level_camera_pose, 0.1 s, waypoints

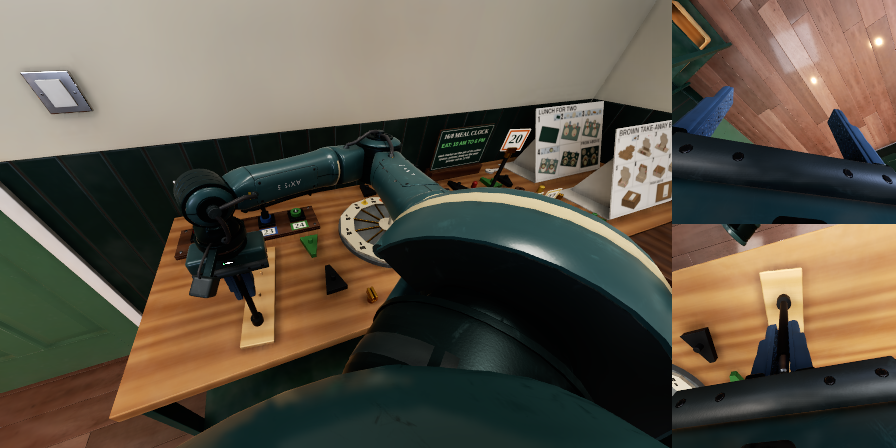R -172 373 248, -1 100 0, -95 -1 -32, 11. L -473 280 -277, -1 100 0, -50 0 -86, 110. Base. Head -53 40. Camera 501, 0 64 77, 100 0 0
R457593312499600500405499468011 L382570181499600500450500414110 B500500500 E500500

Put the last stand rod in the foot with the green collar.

R457588312499600500405499468000 L382570181500600500450500414110 B500499500 E502500
